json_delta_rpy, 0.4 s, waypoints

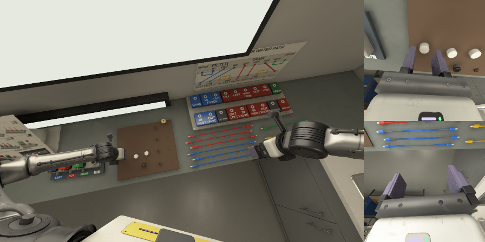R 370 -269 331, 7 5 -100, 52 -85 -1, 94. L 232 364 56, 0 0 -100, 34 -94 0, 38. Base. Head 12 69. Camera 215 12 837, 36 8 -93, 21 -98 0

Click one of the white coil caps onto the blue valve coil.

{"left": {"position": {"x": 0.0, "y": 0.0, "z": -28.7}, "rotation": {"roll": 0.0, "pitch": 0.0, "yaw": -0.1}}}
